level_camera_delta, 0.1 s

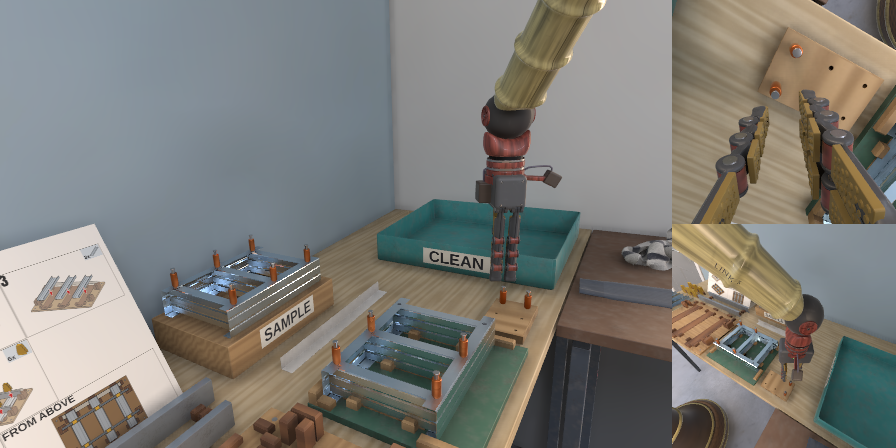R 285 348 788, -1 100 -1, -8 -1 -100, 27. Base. Camera 431, -2 30 96, 100 7 0

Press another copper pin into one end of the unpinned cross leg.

R512522507501500500497
